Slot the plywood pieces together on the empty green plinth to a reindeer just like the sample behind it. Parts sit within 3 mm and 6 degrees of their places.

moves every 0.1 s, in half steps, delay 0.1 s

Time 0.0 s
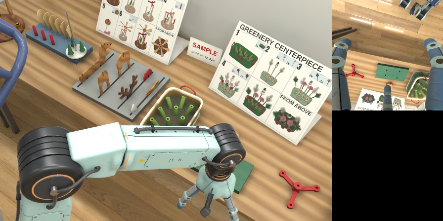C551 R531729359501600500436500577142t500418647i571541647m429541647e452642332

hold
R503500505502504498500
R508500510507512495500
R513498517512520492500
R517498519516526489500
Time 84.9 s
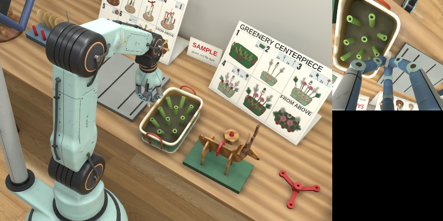C551 R491751465500600500416500555002t500488646i505505645m494505645e451641402

R583476434496500497500
R585482432496500497500
R585486432
R588490430
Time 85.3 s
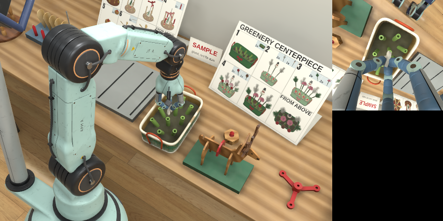C551 R509746451501600500416501554002t500488646i505505645m494505645e452640401

R585494432
R583500436
R571506442496500497500
R550512460
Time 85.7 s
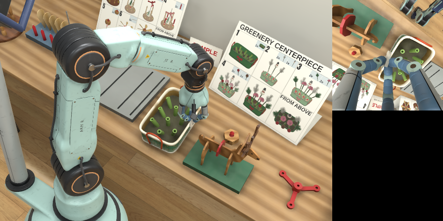C551 R527745436501600500416501554002t500488646i505505645m494505645e458642403

R531514477498500498500
R514510490
hold
hold
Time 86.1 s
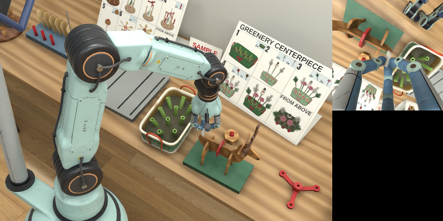C551 R533747432502600499416503554002t500488646i505505645m494505645e460643403

hold
R500502500498500498500
R498504500499500496500
R498506502499500496500
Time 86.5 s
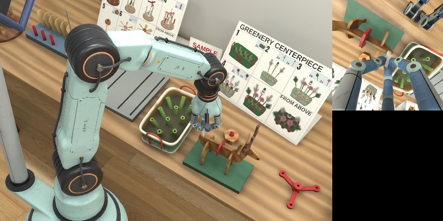C551 R533747432504600498416504554002t500488646i505505645m494505645e460642403

R500508502498500498500
R500510500
R500512500
R500512500
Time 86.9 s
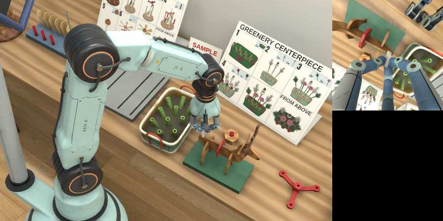C551 R532749432505600497416506554002t500488646i505505645m494505645e460643404

R500510500
R500510500
R500510500
R500510500
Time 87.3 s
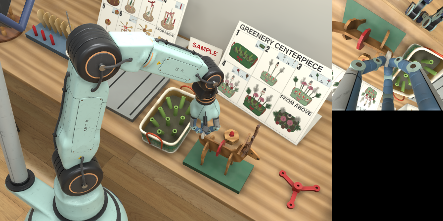C551 R532751432505600497416506554002t500488646i505505645m494505645e462643404

R500510500
R500510500
R500510500
R500510500
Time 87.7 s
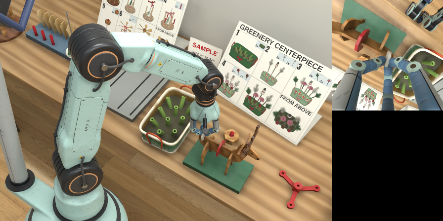C551 R532754432505600497416506554002t500488646i505505645m494505645e463643405

R500512500
R500512500
R500510500
R500506500
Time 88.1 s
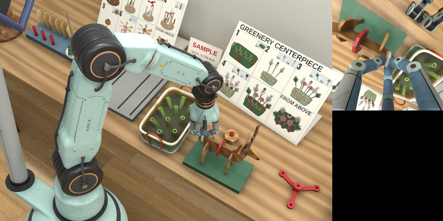C551 R533756432505600497416506554002t500488646i505505645m494505645e464644405

R500500500i483488487
hold
hold
hold
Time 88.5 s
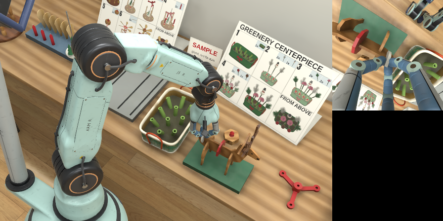C551 R533756432505600497416506554002t500488646i505505645m494505645e464644405

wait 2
Rt500513493i487491491m513491491
Rt500504498i495497497m505497497
Rt500499500i501500500m499500500
Rt500497500i503501500m497501500
Rt500495500i504502500m496502500
Rt500489500i511505501m489505501
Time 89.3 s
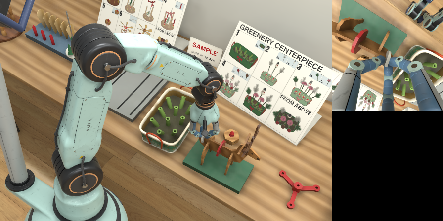C551 R533756432505600497416506554008t500485646i508506645m492506645e464644405

Rt500488500i512505501m489505501
Rt500489500
Rt500499500
Rt500503500
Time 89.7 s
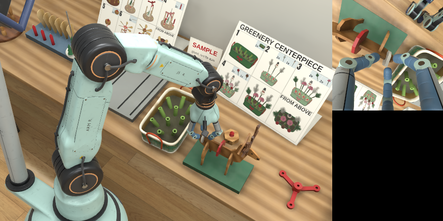C551 R533756432505600497416506554031t500473647i519511646m481511646e464644405

hold
Rt500502500
hold
R498496502
R496492501
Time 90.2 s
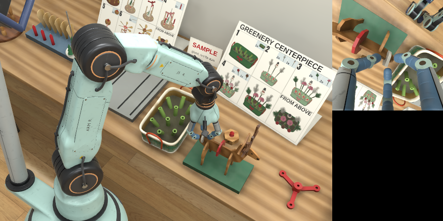C551 R532756432505600497416506554029t500477646i520511646m481511646e463644405

R496482501
R498470500
R500448500
R499424496
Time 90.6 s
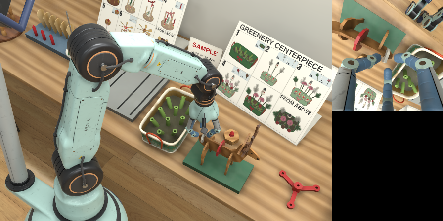C551 R532751432505600497416506554029t500477647i520511646m481511646e460642403

R484422475
R468432450
R452454426
R446474417
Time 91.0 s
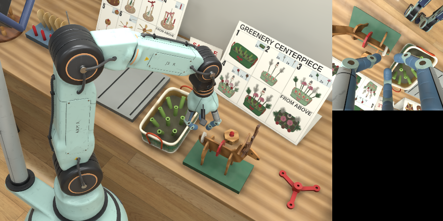C551 R526734422506600498416506554030t500477647i520511646m481511646e446639397

R446488417
R453496424
R465500447
R477500467
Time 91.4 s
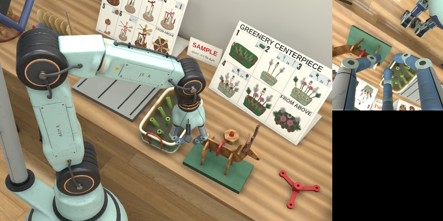C551 R516733408505600498416506554030t500477647i520511646m481511646e432639394

R491500484
hold
hold
hold
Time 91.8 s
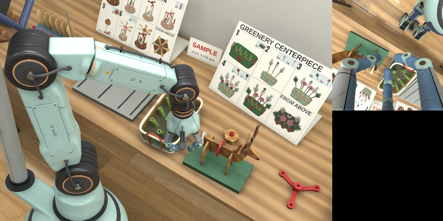C551 R515733405505600497416506554030t500477647i520511646m481511646e431639394

hold
hold
hold
hold
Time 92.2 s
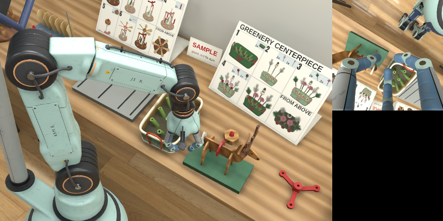C551 R515733405505600497416506554030t500477647i520511646m481511646e431639394

hold
hold
hold
hold
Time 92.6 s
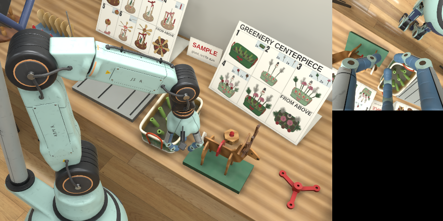C551 R515733405505600497416506554030t500477647i520511646m481511646e431639394

done
